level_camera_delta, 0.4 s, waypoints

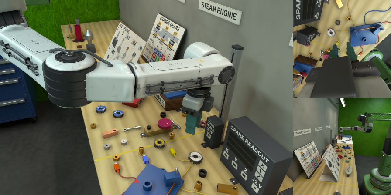R 141 476 578, 0 100 0, -52 0 -85, 31. Base. Camera 683, 0 54 84, 100 0 0

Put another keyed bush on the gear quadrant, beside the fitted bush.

R524647430500528500500 B500500500
